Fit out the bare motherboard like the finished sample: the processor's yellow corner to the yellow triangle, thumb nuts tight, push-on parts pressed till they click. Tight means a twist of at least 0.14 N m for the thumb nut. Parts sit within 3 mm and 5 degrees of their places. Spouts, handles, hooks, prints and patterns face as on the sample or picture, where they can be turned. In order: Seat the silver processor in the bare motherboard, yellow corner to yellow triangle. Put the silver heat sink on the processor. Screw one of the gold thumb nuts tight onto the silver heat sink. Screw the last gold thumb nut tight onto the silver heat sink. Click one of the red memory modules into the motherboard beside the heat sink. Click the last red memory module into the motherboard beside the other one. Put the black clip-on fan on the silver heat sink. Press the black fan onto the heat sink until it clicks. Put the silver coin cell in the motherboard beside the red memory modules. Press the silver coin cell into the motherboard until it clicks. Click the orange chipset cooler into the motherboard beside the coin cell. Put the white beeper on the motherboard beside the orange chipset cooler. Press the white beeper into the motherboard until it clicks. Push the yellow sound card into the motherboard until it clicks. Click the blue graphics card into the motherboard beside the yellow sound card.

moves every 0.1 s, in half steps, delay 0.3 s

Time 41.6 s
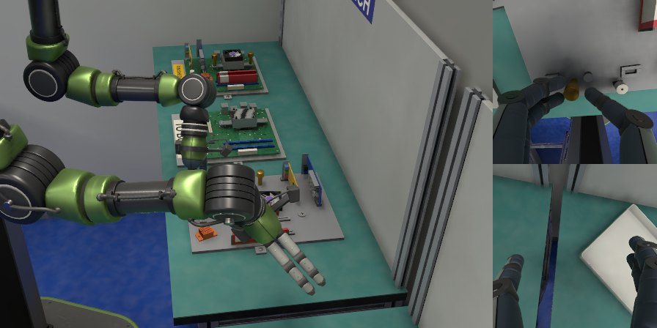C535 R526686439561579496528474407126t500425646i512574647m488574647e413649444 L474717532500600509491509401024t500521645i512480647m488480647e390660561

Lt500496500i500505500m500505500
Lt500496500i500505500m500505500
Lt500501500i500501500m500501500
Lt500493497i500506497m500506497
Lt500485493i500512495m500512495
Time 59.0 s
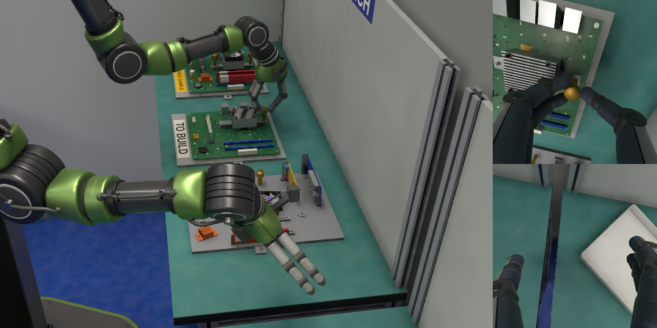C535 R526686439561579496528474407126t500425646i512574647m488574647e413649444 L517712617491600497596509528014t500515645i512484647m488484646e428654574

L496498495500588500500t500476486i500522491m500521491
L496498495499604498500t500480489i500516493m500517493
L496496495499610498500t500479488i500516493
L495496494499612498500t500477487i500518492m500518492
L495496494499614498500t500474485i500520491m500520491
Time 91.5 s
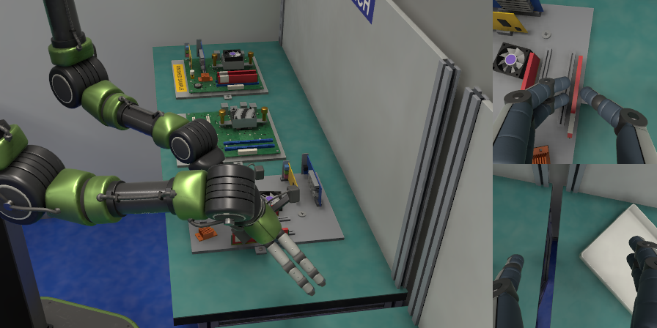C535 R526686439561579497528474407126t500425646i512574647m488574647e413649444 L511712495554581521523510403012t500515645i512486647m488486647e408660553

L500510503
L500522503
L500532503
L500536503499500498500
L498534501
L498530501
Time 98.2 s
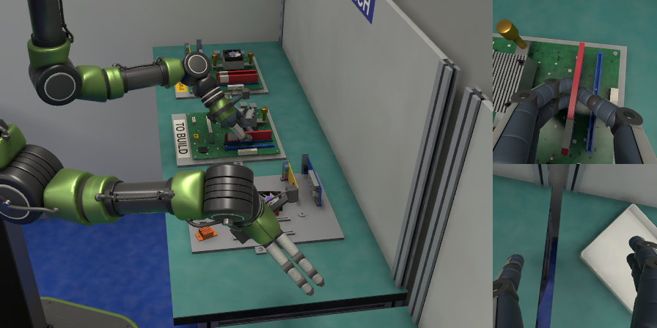C535 R525686439561579497528475407126t500425646i512574647m488574647e413649444 L504719592556580524524512404000t500509644i512492646m488492646e394660557

L497496500
L497494500
hold
hold
hold
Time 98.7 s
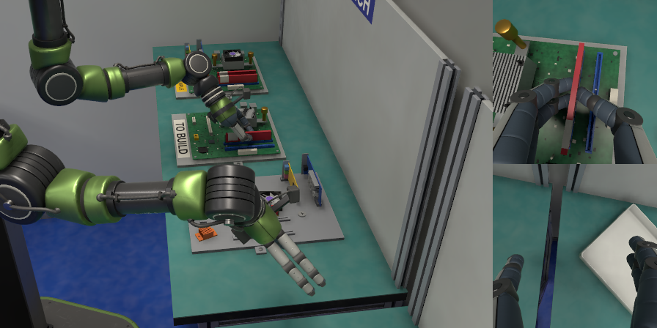C535 R526686439561579497528474407126t500425646i512574647m488574647e413649443 L505719592554580524524512404000t500508643i512492646m488492646e394660557

hold
Lt500486493i500512495m500512495
Lt500500499i500501500m500501500
L497496500t500501500i500499500m500499500
Lt500502500i500498500m500498500
hold
L498494501
L497480500500500503500
L499464496499500506500
L501448474497500512500
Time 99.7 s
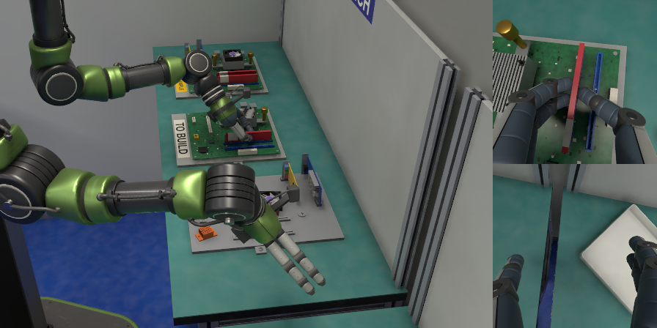C535 R526686439561579496528474407126t500425646i512574647m488574647e413649444 L504719592554581523524512404005t500512644i512489646m488489646e394660557

L502442446496500521500
L504450409495500526500t500498500
L503466379495502529500t500499500i500499500m500504498
L504482364495502529500t500501501i500497500m500501499
L505490358493502530500t500503501m500498500
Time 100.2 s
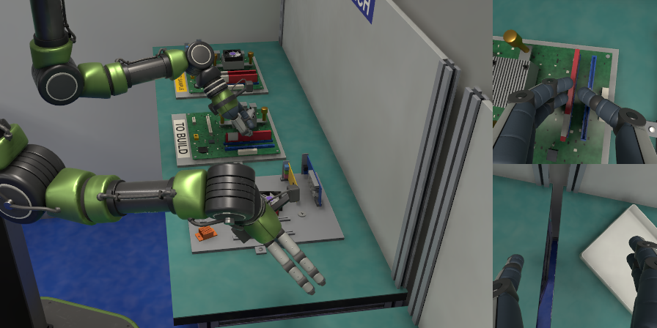C535 R526686439561579496528474407126t500425646i512574647m488574647e413649444 L504713590551583523523512404008t500512644i512489646m488485648e394660557

L505494355492500529500t500503501
L505498355492500529500t500503501
L507498354492500529500
L504498354493502530500i500499500
L504498354493502530500
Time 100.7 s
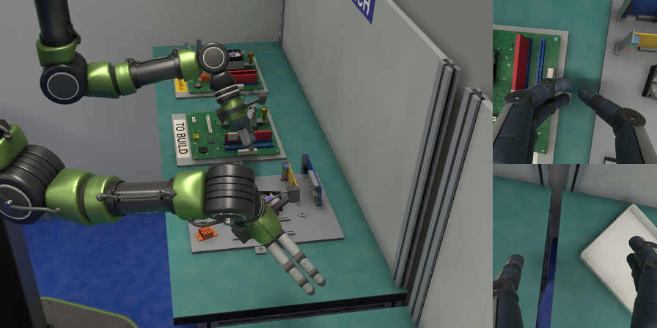C535 R526686439561579496528474407126t500425646i512574647m488574647e413649444 L505708563531593519520513403009t500513645i512487646m488487646e399660559

L505500355493502528500
L505504365492502526500
L503512379494500525500
L501522409495500519500
L501528439495500514500
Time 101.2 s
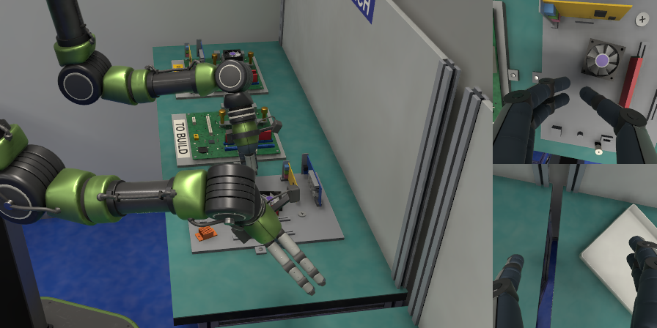C535 R526686439561579496528474407126t500425646i512574647m488574647e413649444 L507708534512598515517513402012t500515645i512486646m488486646e412659557

L499522468
hold
hold
hold
hold
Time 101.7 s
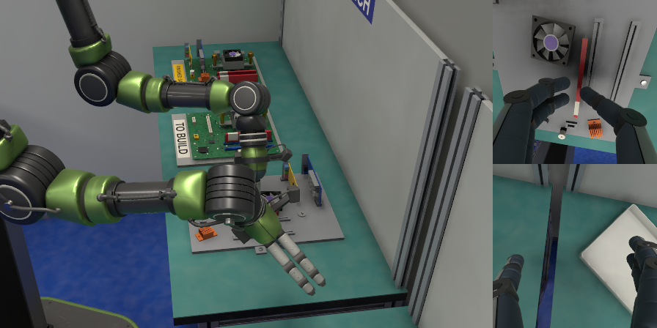C535 R526686439561579496528474407126t500425646i512574647m488574647e413649444 L507712517499599512515512402012t500515645i512486646m488486646e422657553

L500512500
L501524502
L501532502
L498532501
hold
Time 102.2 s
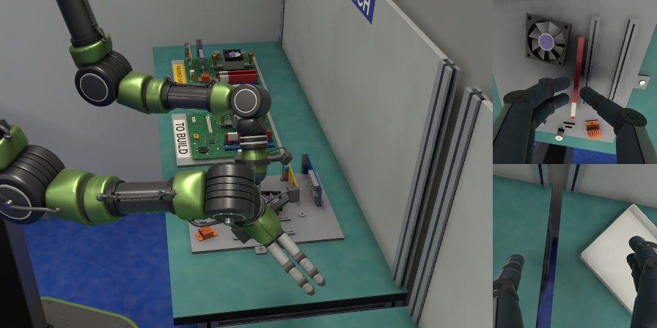C535 R526686439561579496528474407126t500425646i512574647m488574647e413649444 L507714516499599511515511402012t500515645i512486646m488486646e422657552

L497512500
hold
hold
hold
L498498501
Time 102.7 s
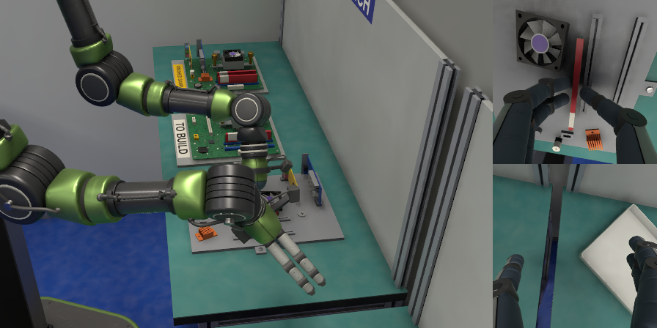C535 R526686439561579496528474407126t500425646i512574647m488574647e413649444 L507719516499599511515511402012t500515645i512486646m488486646e423657552

Lt500496500i500504500m500504500
hold
Lt500496500i500504500m500505500
Lt500495500i500505500m500505500
Lt500501500m500501500
Lt500499500i500501500m500501500
Lt500488494i500508496m500509496
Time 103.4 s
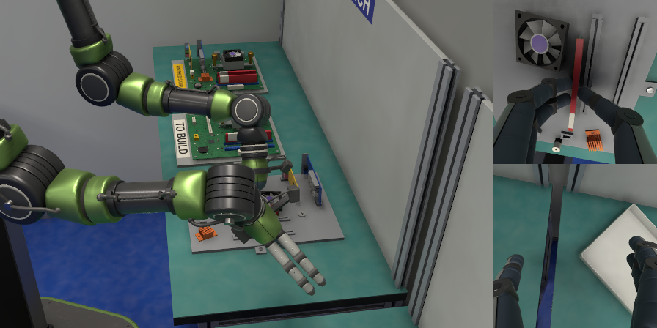C535 R526686439561579496528474407126t500425646i512574647m488574647e413649444 L507719516499599511515511402005t500511645i512489646m488490647e423657552

Lt500476487i500516492m500518491
L500496500t500470481i500522488m500524487
L498482501t500472482
L498468504t500473483i500522488
L498456524t500474484
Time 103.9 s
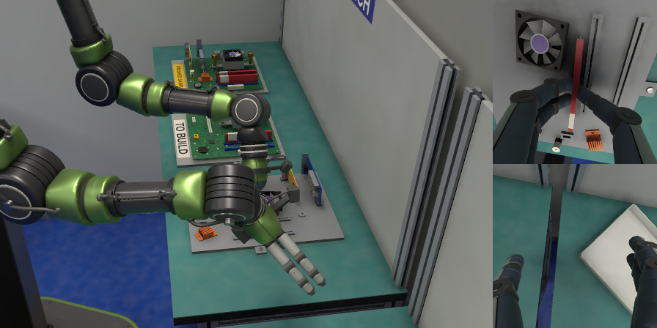C535 R526686439561579496528474407126t500425646i512574647m488574647e413649444 L507719516499599511515511402000t500509644i512491646m488491646e423657552

L498452550
L498456582498500501500
L497464608
L496476624
L495484632
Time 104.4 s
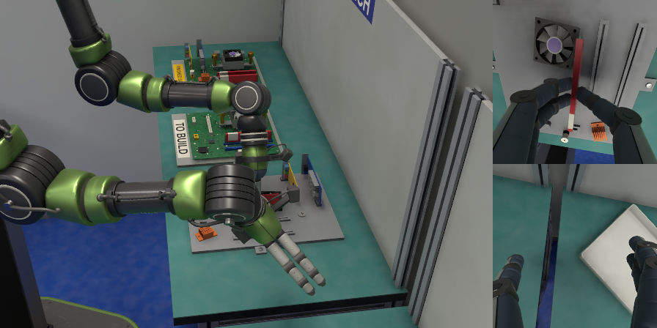C535 R526686439561579497528474407126t500425646i512574647m488574647e413649444 L507713519499599511515511402000t500508644i512491646m488491646e422657553

L495492632
L496494634
L496498634
L495500635
L496504634
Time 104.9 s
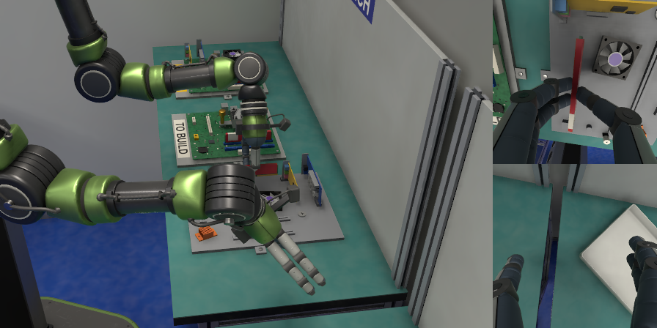C535 R526686439561579497528474407126t500425646i512574647m488574647e413649444 L507708542498599510515510402000t500508644i512491646m488491646e419658559

L495506632500498500500
L495510622
L494516608
L496520581
L497522555
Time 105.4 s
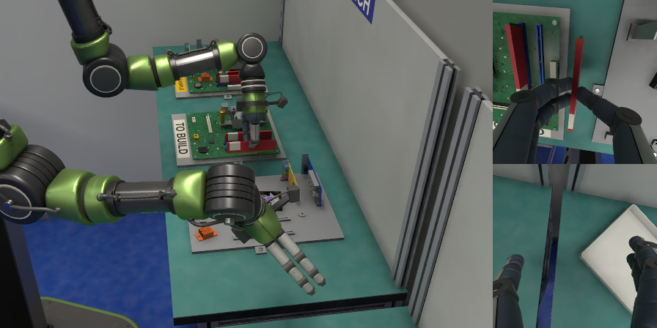C535 R526686439561579497528474407126t500425646i512574647m488574647e413649444 L507709572498600510515510402000t500508644i512491646m488491646e420658564

L497516530
L497508512
hold
L497498500502500499500
hold
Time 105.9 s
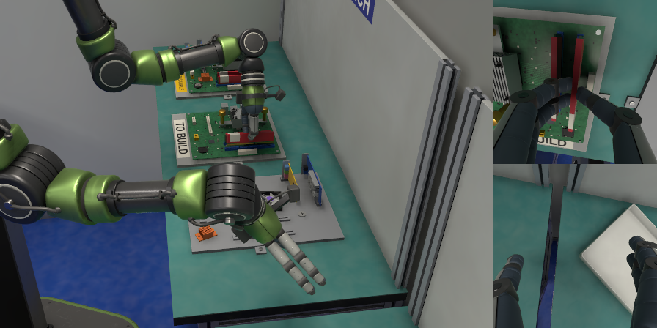C535 R526686439561579496528474407126t500425646i512574647m488574647e413649444 L507713585498600510516510402000t500508644i512491646m488491646e423657568

hold
L499504498506500498500
L500508497510500497500t500475485i500523487m500524486
L500510497512500496500
L499510498
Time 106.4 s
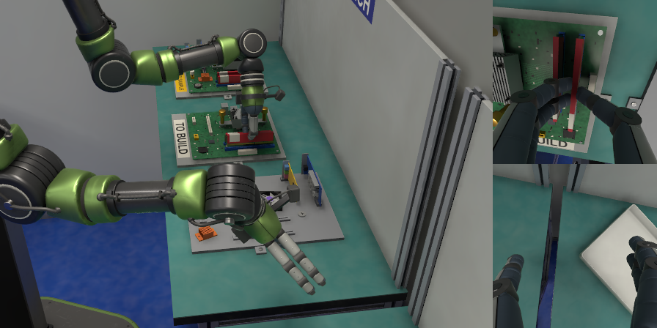C535 R526686439561579496528474407126t500425646i512574647m488574647e413649444 L506713586498599510516510402000t500508644i512491646m488491646e423657568

L496508498503500498500
hold
L494502499
L494500499
L494500499500500503500
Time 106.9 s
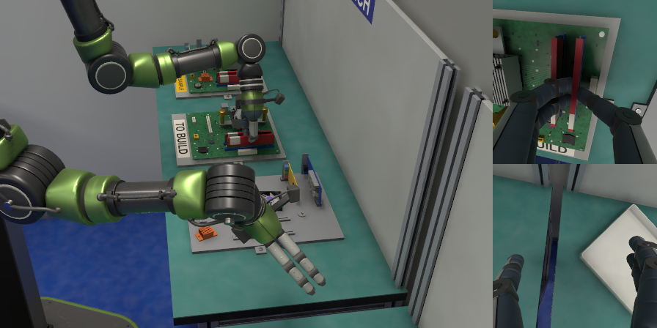C535 R526686439561579496528474407126t500425646i512574647m488574647e413649444 L507716585500599516516515403000t500508644i512492646m488492646e421657567

L497502500499500506500
L499508498
L497514500
L494520499
L492528499
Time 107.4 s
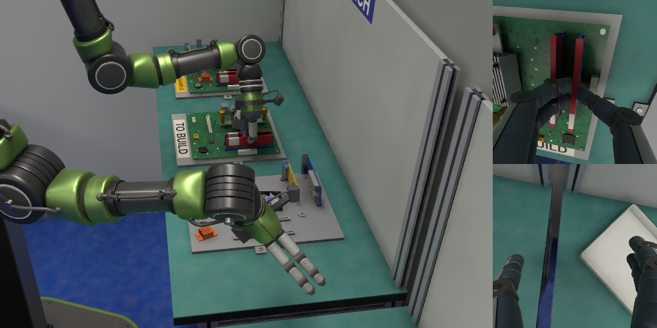C535 R526686439561579496528474407126t500425646i512574647m488574647e413649444 L506716585499599515516515402000t500508644i512492646m488492646e421657567

L489532498
L489532498t500474484i500522489m500523489
L490532500
hold
L491524502
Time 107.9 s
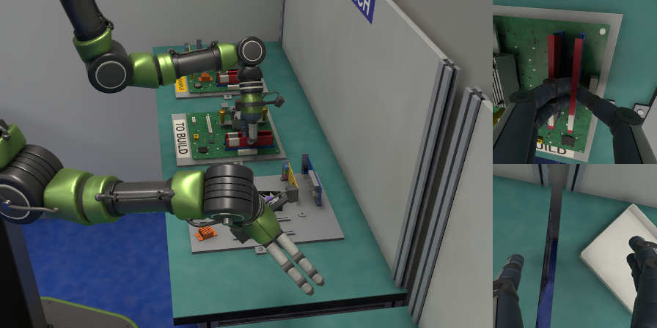C535 R525686439561579497528474407126t500425646i512574647m488574647e413649444 L506717585499599516516516403000t500507643i512491645m488491645e422657567

L493516500
L496504501
L498496501
L498494501
L498494501
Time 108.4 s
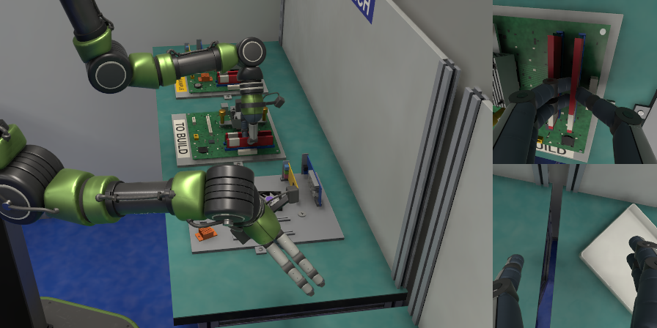C535 R525686439561579497528475407126t500425646i512574647m488574647e413649443 L506717585499599517516517403000t500507643i512491646m488491646e422657567

hold
hold
hold
Lt500480489i500517492m500518492
Lt500493497i500506498m500506498
Lt500501500i500499500m500499500
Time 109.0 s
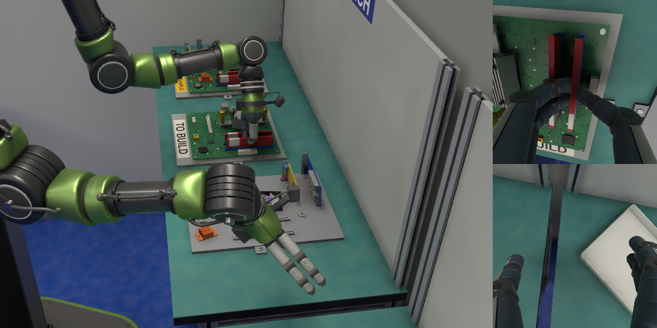C535 R526686439561579496528474407126t500425646i512574647m488574647e413649444 L506717585498599515516515402000t500508644i512491646m488491646e422657567

Lt500502500i500498500m500498500
Lt500502500i500497500m500497500
L499496498t500501499
L499490498i500498500m500498500
L498482501t500499500
L497476500t500500501m500498500
L497476500t500502501i500499500
hold
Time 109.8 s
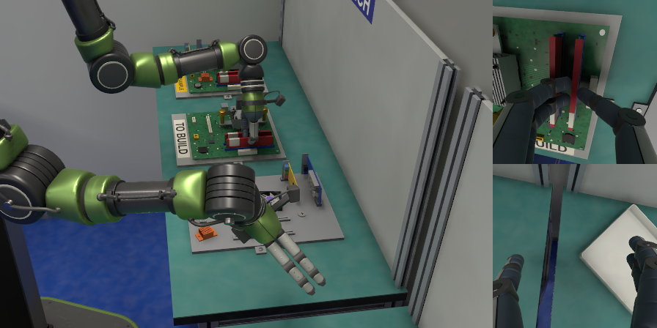C535 R526686439561579496528474407126t500425646i512574647m488574647e413649444 L506716585498599515516515402007t500511643i512487646m488488647e422657567

Lt500503501
hold
Lt500502501
hold
hold
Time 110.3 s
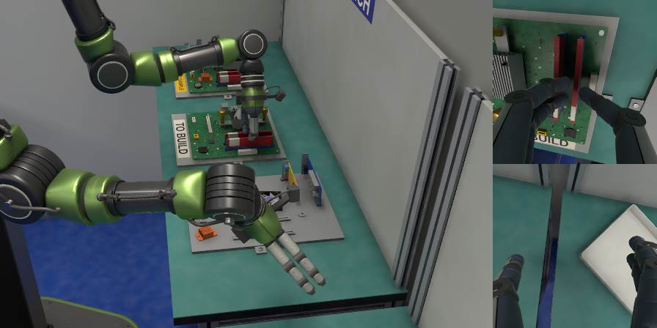C535 R526686439561579496528474407126t500425646i512574647m488574647e413649444 L506713585498599515516515402011t500514645i512486646m488486647e422657567

L497484500t500509500i500491500m500492500
L499470496t500517500i500483500m500483500
L503462480497504500500t500524500i500476500m500476500
L508462458493508500500t500521500i500479500m500479500
L515468431492508499500i500486500
L521474406492508499500
L526482392492508499500m500497500
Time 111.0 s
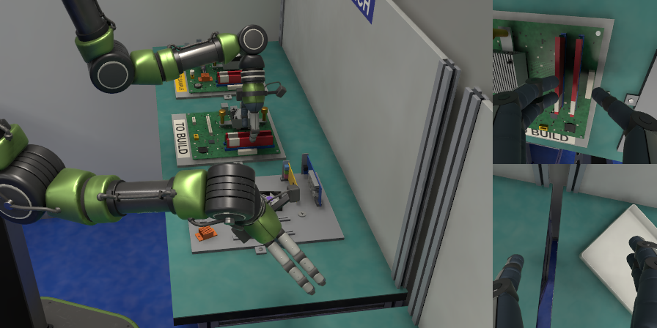C535 R526686439561579496528474407126t500425646i512574647m488574647e413649444 L507709584498599515515515402049t500534646i512468647m488468647e423657567

L528488385
L527494384494506499500
L526498382494506499500
L526504382493506500500
L526510382492506499500
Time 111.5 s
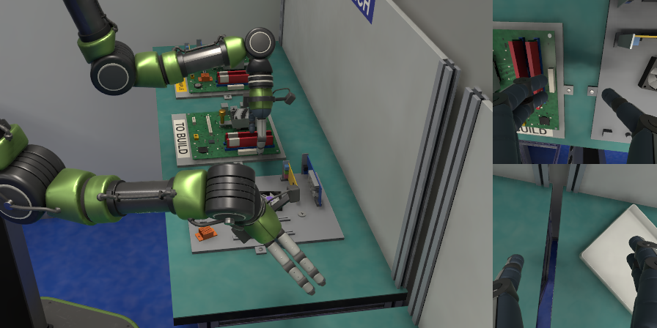C535 R526686439561579496528474407126t500425646i512574647m488574647e413649444 L512705565499600510510510401067t500543646i512458647m488458647e425656564

L527520387492508499500
L523532392490508497500
L518546411492508499500
L513554432
L508552458
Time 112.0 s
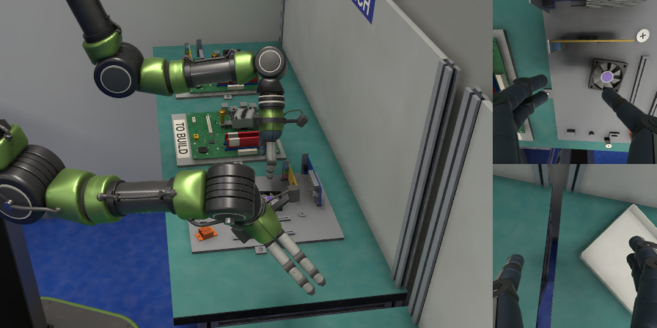C535 R526686439561579496528474407126t500425646i512574647m488574647e413649444 L517707542499600505505505400068t500543646i512458646m488458647e430655559

L503544478
L501528492
hold
hold
L497500500
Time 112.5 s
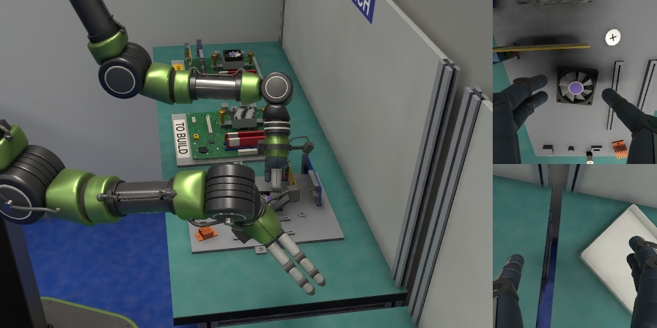C535 R526686439561579496528474407126t500425646i512574647m488574647e413649444 L520717530500600503502503400068t500543646i512458646m488458647e434654556

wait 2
L497510500
L497522500
L497530500
L497530500
L497522500
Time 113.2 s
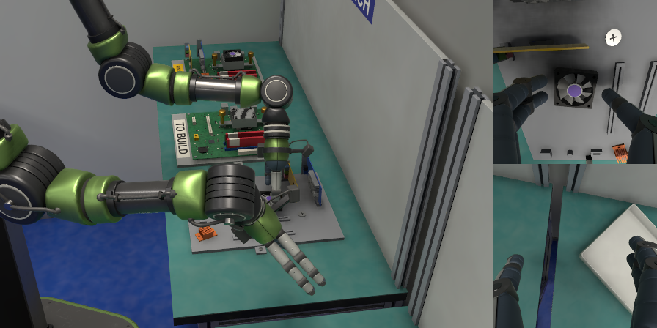C535 R526686439561579496528474407126t500425646i512574647m488574647e413649444 L520718530500600502502502400068t500543646i512458646m488458647e434653556

hold
hold
hold
Lt500496500i500504500m500504500
Lt500495500i500505500m500505500
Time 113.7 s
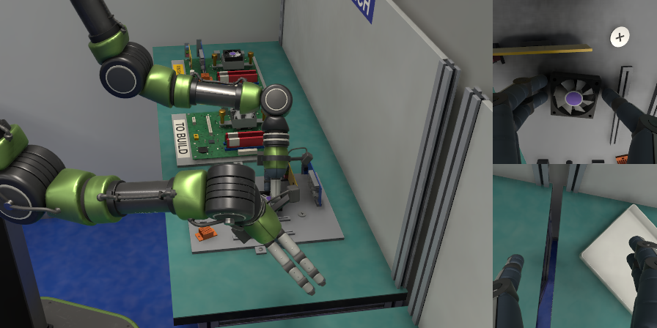C535 R526686439561579496528474407126t500425646i512574647m488574647e413649444 L520723530500600502502502400067t500543646i512458646m488458647e434653556

Li500505500
L498500501t500495500i500505500m500505500
Lt500495500i500505500m500505500
Lt500495500i500505500m500505500
Lt500499500i500505500m500505500
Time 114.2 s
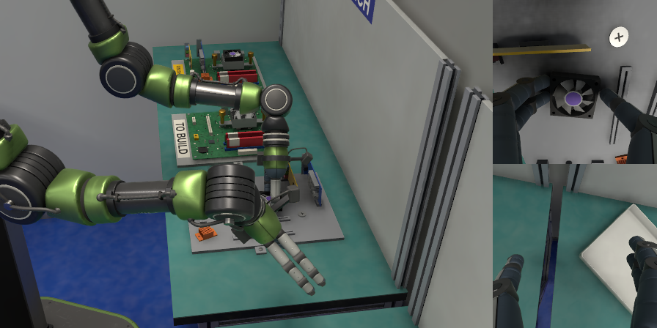C535 R526686439561579496528474407126t500425646i512574647m488574647e413649444 L520723530500600502502502400060t500540646i512463647m488462647e434653556

L498498501t500494499m500504499
L498486501t500481496i500513497m500513497
L498472501500496500500t500469490i500521494m500522494
L497458502500486500500t500467489i500525493m500525493
L495450506500476500500t500467489i500526492m500527492
L495446514500464500500i500527492
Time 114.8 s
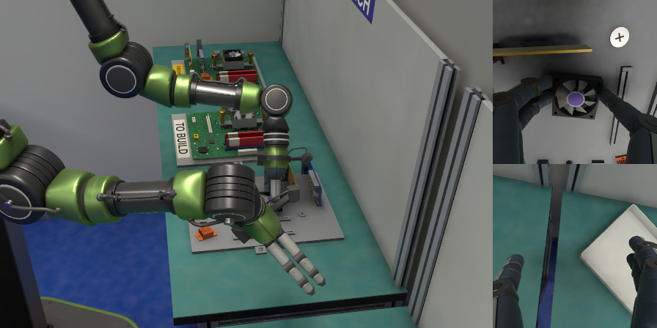C535 R526686439561579496528474407126t500425646i512574647m488574647e413649444 L520723530500600502502502400053t500537645i512467647m488467647e434653556

L494442522500458500500
L491444532500454500500
L490448543500452500500
L486454554500452500500
L483460563500452500500
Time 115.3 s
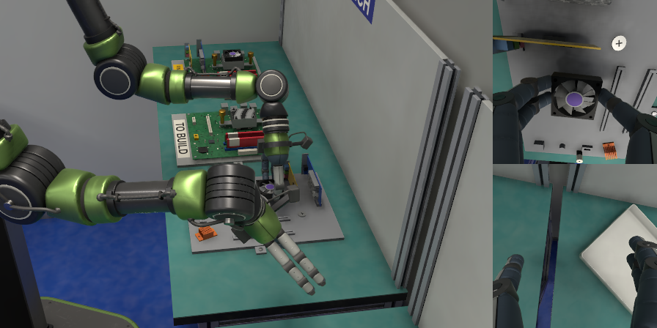C535 R526686439561579496528474407126t500425646i512574647m488574647e413649444 L520714532499600502519502402051t500535644i512467646m488467647e430655557

L480468576500452500500
L480472586500452500500
L477480598502452499500
L476484607502452499500
L474492611500452500500
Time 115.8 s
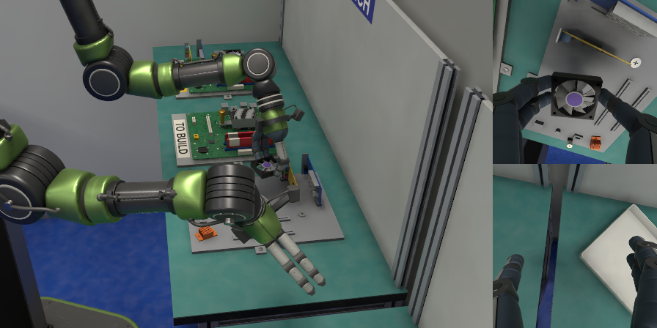C535 R526686439561579497528474407126t500425646i512574647m488574647e413649444 L517705542499600501550502413051t500535644i512467646m488467647e423657559

L474494611500450500500
L474498608500450500500
L475498605503452500500
L475498602503452500500
L475498605503452500500
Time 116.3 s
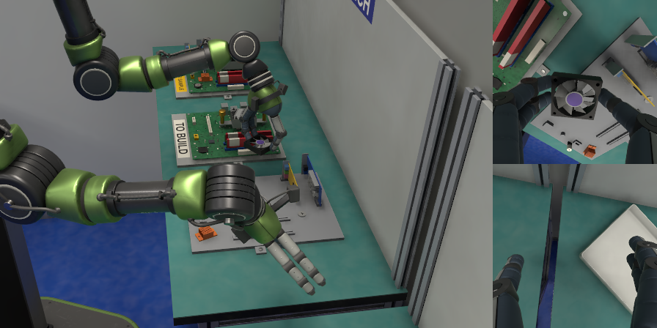C535 R526686439561579497528474407126t500425646i512574647m488574647e413649444 L513702563499600500576501435051t500535644i512467646m488467647e416659562

L473500613500454500500
L471500623500456500500
L469502627500456500500
L469504624501454502500
L472508612503452500500
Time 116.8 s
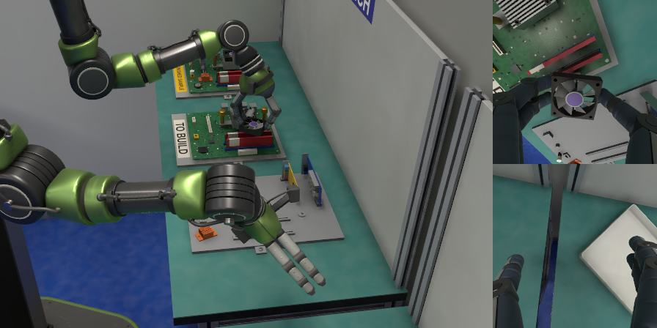C535 R526686439561579497528474407126t500425646i512574647m488574647e413649444 L508702585498600500593502463051t500535644i512467646m488467647e412659564

L477510595503452500500
L483512573502456499500
L486514554502460499500
L490516536500470500500
L491516522501478502500
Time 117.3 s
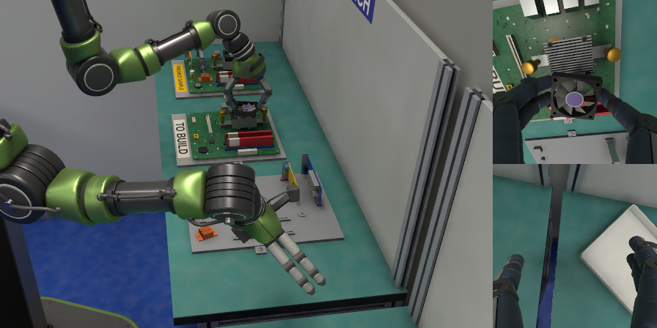C535 R526686439561579496528474407126t500425646i512574647m488574647e413649444 L503704608498600499600502495051t500535644i512467646m488467647e412659567

L494512512
hold
L498500501502498499500
hold
hold
